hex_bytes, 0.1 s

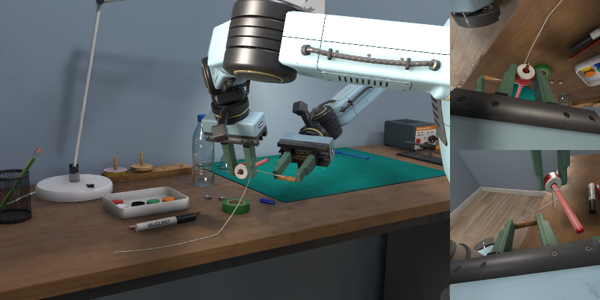R 133 273 1130, -46 36 -81, -87 0 50, 39. L 37 256 1091, 18 93 32, -87 1 49, 30. Camera 382, 0 20 98, 100 -1 0

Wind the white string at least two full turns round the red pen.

90E8317B7800800800B44800800800800800800C90
